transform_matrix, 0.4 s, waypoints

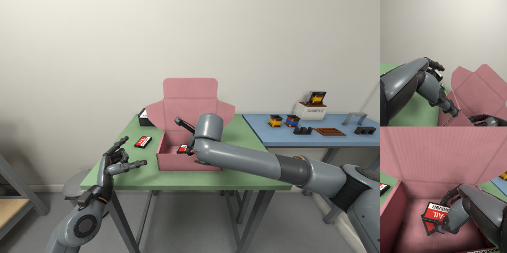R 600 2 43, 13 41 -90, 92 -39 -5, 32, tips 18 10 124, 26 73 125, 6 45 64, -14 43 57. L 511 195 100, 70 -71 8, -67 -70 -26, 70, tips 17 12 122, 29 -105 124, 6 -44 75, -13 -40 67. Base. Head 0 30. Camera 140 0 411, 87 1 -50, 1 -100 0
right matrix: 0.375 0.918 0.131 0.600 0.823 -0.395 0.409 0.002 0.427 -0.046 -0.903 0.043; gripper: 0.032; thumb: 0.018 0.010 0.124; index: 0.026 0.073 0.125; middle: 0.006 0.045 0.064; ring: -0.014 0.043 0.057
left matrix: -0.237 -0.670 0.704 0.511 -0.125 -0.697 -0.706 0.195 0.963 -0.255 0.081 0.100; gripper: 0.070; thumb: 0.017 0.012 0.122; index: 0.029 -0.105 0.124; middle: 0.006 -0.044 0.075; ring: -0.013 -0.040 0.067
base: 0.000 0.000 0.000
head: 0.007 0.520

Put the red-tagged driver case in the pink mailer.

right matrix: 0.375 0.918 0.132 0.600 0.824 -0.395 0.407 -0.002 0.426 -0.044 -0.904 0.053; gripper: 0.037; thumb: 0.018 0.007 0.124; index: 0.026 0.077 0.125; ring: -0.013 0.043 0.057
left matrix: -0.202 -0.767 0.609 0.531 -0.330 -0.532 -0.780 0.220 0.922 -0.359 -0.146 0.085; gripper: 0.068; thumb: 0.017 0.011 0.123; index: 0.029 -0.104 0.125
head: -0.002 0.529
